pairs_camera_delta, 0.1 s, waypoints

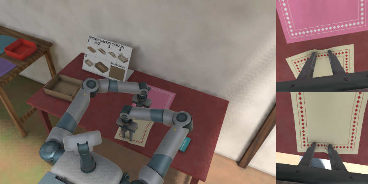R -71 304 1603, -2 71 71, 91 31 -29, 41. L 25 162 1748, -2 71 71, 91 31 -29, 41. Base. Camera 2158, 2 -71 -70

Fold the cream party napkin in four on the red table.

R: position x=+0 y=+2 z=+3 rotation rx=-0.2 ry=+0.0 rz=-0.1 grip=+1 | L: position x=+0 y=+2 z=+3 rotation rx=-0.4 ry=+0.0 rz=+0.0 grip=+1 | base forward=+0 left=-1 turn_left=+0.0
